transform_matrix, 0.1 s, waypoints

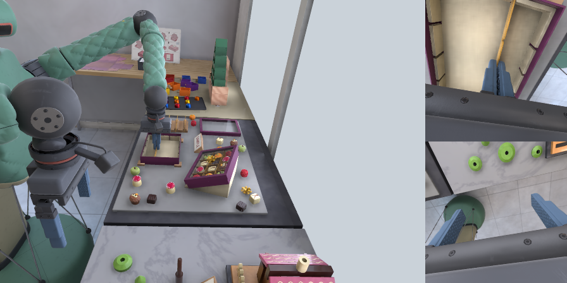R 545 -564 1052, 0 0 -100, 0 -100 0, 110. L 626 -7 857, 0 0 -100, -100 0 0, 2. Base. Camera 745 -923 1428, 10 86 -50, 99 -6 9
right matrix: 1.000 0.000 -0.002 0.545 0.000 -1.000 0.001 -0.564 -0.002 -0.001 -1.000 1.052; gripper: 0.110
left matrix: -0.003 -1.000 0.001 0.626 -1.000 0.003 0.001 -0.007 -0.001 -0.001 -1.000 0.857; gripper: 0.002
base: 0.000 0.000 0.000

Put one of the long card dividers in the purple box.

right matrix: 1.000 0.000 -0.001 0.545 0.000 -1.000 0.000 -0.564 -0.001 0.000 -1.000 1.052
left matrix: -0.004 -1.000 0.001 0.626 -1.000 0.004 -0.006 -0.008 0.006 -0.001 -1.000 0.856; gripper: 0.014
base: 0.000 -0.001 0.000
